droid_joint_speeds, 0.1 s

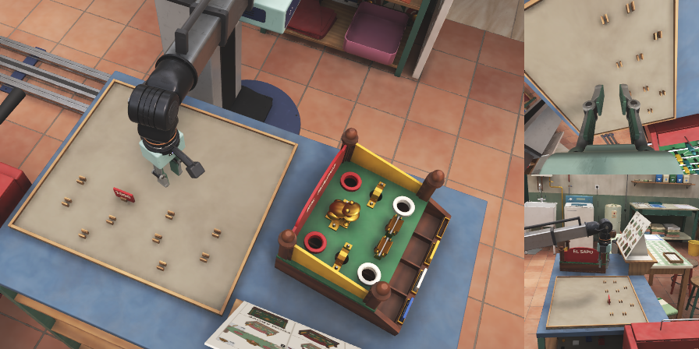R joints 85 101 147 147 0 -101 -67, 112 -738 177, 1 0 -100, -31 -95 0, 26. Torso joints 628. Base. Camera 468 -1203 1147, -16 48 -86, 93 37 4

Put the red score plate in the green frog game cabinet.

[0.33, -0.18, 0.007, 0.007, 0.02, 0.20, -0.93, 0.73, 0.000, 0.000, 0.000, 0.00]
